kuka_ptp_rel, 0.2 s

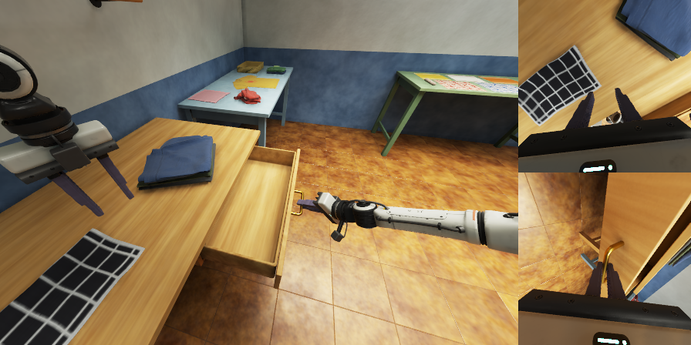R joints 71 48 -113 86 -4 -6 -30, 596 -178 711, 62 49 -62, 17 68 71, 12. L joints 122 67 -109 111 105 -95 -87, 401 330 977, 0 -1 -100, 77 -64 0, 51. Torso joints 311. Base. Head 0 42. Camera 154 0 1287, 74 0 -67, 0 -100 0

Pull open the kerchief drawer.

R: PTP_REL {A1 -0.72, A2 2.73, A3 0.81, A4 0.26, A5 -0.98, A6 2.05, A7 -0.56}
R: GRIP(0.0)
